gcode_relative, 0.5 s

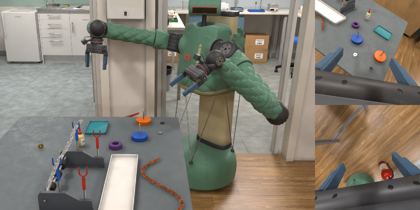R 838 -92 168, 15 6 -99, 31 -95 -2, 110. L 806 522 185, 80 -28 -54, -29 -96 7, 110. Camera 1858 1545 654, -63 -69 -35, -74 67 1

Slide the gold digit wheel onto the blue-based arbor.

T1 G91 G1 X0.2 Y-0.5 Z-0.1
T2 G91 G1 X80.0 Y-77.9 Z4.3 A3.3 B2.6 C14.0 S109.7
